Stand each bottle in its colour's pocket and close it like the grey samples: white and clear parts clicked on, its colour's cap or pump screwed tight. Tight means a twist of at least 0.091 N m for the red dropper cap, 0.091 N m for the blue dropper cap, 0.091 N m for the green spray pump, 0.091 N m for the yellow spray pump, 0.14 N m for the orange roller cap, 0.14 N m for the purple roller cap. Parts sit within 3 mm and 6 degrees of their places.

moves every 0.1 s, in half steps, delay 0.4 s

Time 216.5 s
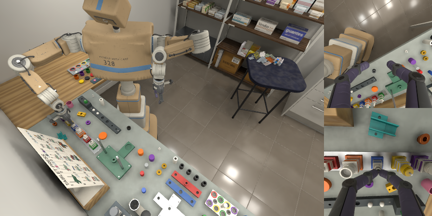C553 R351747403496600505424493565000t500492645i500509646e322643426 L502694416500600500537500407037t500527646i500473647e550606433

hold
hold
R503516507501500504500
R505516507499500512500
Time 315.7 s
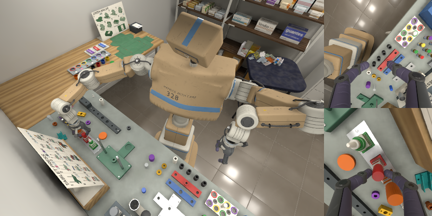C553 R379748381501600500404501474025t500480646i500521647e407659421 L579694327500600499503499400037t500527646i500473647e630605327

R504496501498378500500
R503496503500378500500
R503496503500376500500
R502496500498374500500
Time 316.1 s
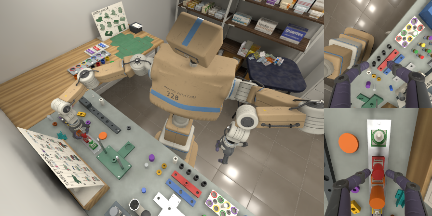C553 R379748381501600500444501417032t500476646i500524647e407658421 L579694327500600499503499400037t500527646i500473647e630605327

R503496503498376500500e497484493
R503496503498378500500
R504494501498376500500
R504496501500376500500
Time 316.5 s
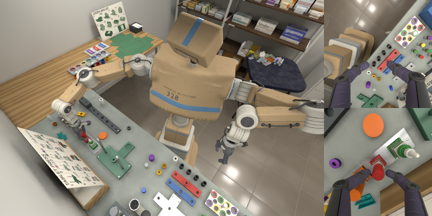C553 R379748381501600501526500403032t500476646i500524647e407656420 L579694327500600499503499400037t500527646i500473647e630605327

R504496501500376502500
R504496501498374500500
R503496503498378500500
R502496500498378500500
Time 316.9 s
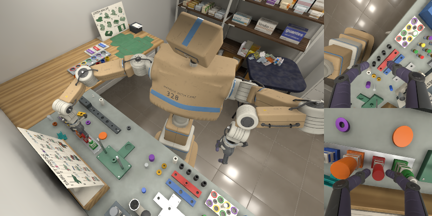C553 R379748381501600500590499457032t500476646i500524647e406653420 L579694327500600499503499400037t500527646i500473647e630605327

R503496503500378500500
R502496500500394500500
R504496501500438500500
R502496502500480500500
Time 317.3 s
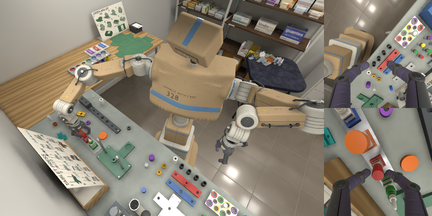C553 R379748381501600500591499542032t500476646i500524647e406652420 L579694327500600499503499400037t500527646i500473647e630605327

hold
hold
R503498503t500505500i500494500
R502498502
